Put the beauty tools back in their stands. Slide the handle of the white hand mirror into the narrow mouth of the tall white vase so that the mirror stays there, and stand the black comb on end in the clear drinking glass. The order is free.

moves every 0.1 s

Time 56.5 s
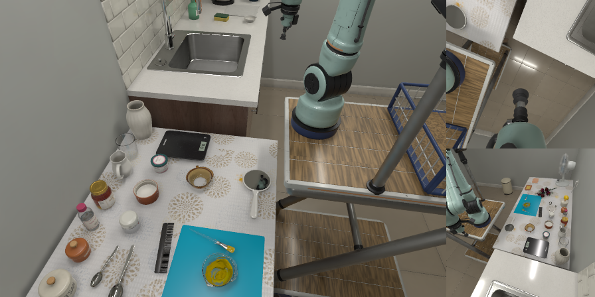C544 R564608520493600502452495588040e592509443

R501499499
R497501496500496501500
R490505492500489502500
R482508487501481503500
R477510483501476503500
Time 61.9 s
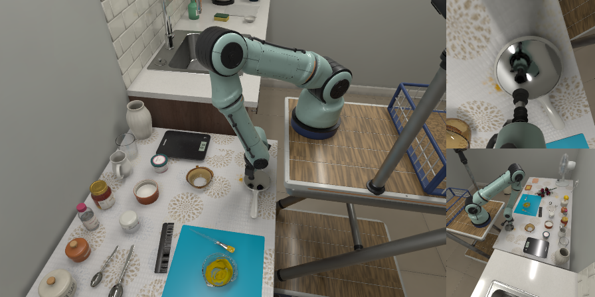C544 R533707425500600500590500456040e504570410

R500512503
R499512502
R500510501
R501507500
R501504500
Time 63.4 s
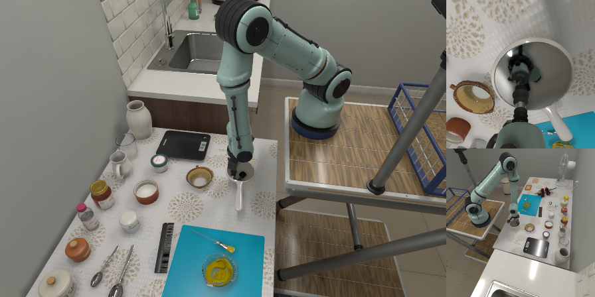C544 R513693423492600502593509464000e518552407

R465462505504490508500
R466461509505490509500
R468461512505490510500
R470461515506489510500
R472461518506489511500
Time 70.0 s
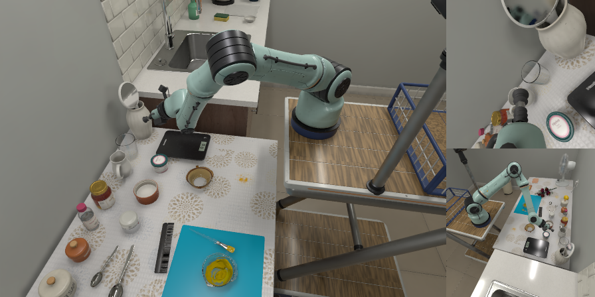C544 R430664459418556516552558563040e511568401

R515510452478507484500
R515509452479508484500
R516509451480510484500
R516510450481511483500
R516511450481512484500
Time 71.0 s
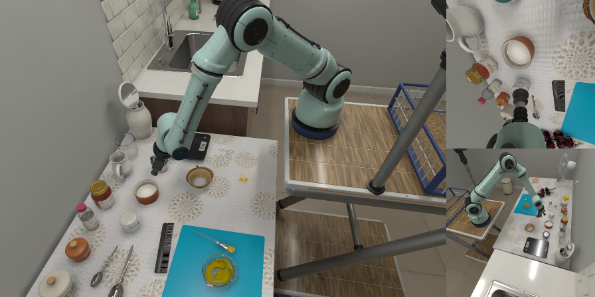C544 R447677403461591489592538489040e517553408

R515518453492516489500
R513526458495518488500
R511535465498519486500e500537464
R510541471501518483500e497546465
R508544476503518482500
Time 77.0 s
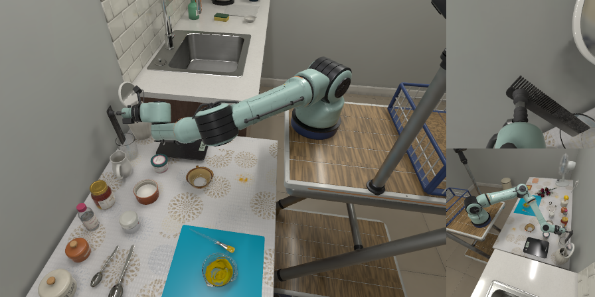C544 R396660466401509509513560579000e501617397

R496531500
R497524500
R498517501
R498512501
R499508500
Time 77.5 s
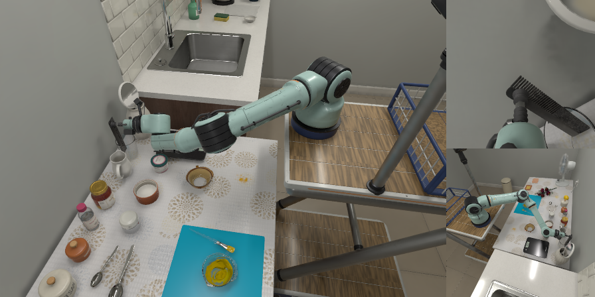C544 R394673466401509509513560579000e500627401

R500505500
hold
hold
R501500500500500500530
hold
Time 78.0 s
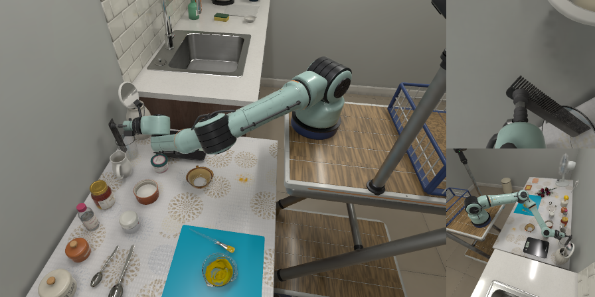C544 R394674466401509509513560579000e500627401

hold
hold
hold
hold
R502497500
R508495499
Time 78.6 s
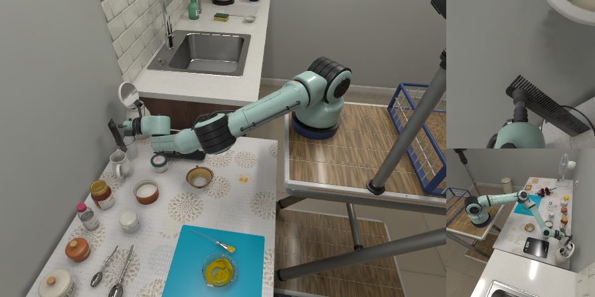C544 R394674466401509509513560579040e500627401

R515493499
R524490498
R532486498500500499500
R536481496500500497500e511475480
R538477497500500495500e512469480
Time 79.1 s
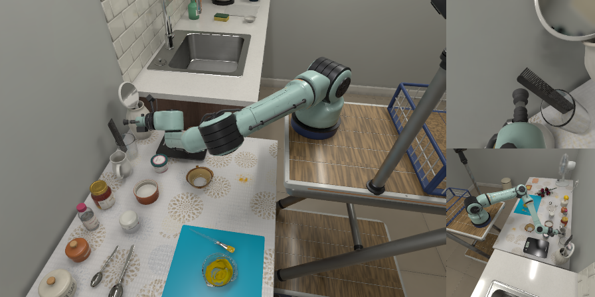C544 R410667465401512510515559579040e504620392

R536475497499500493500
R531476498499500493500
R524480498500500494500
R516486499500500496500
R509492500499500498500
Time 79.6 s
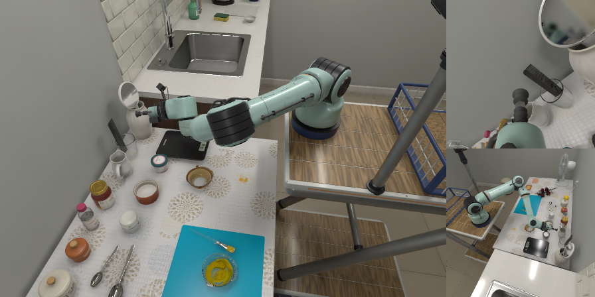C544 R423657463403523510522558578040e510604384

hold
hold
hold
hold
hold
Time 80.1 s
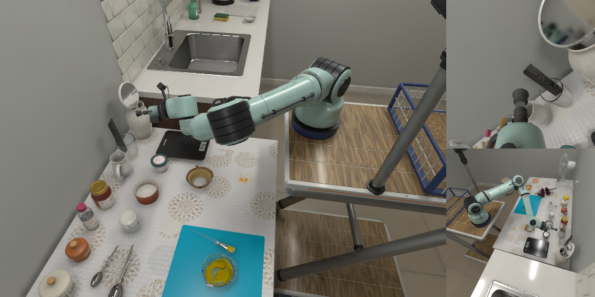C544 R424657463403523509522558578040e510603384

hold
hold
hold
hold
hold
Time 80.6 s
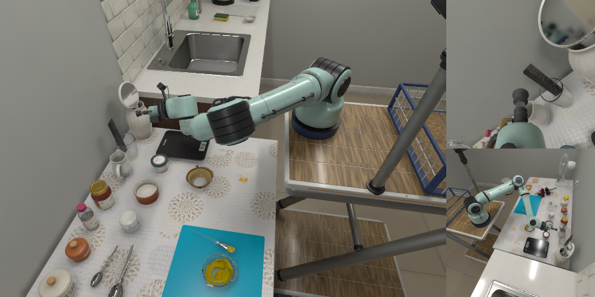C544 R424657463403523509522558578040e510603384

done
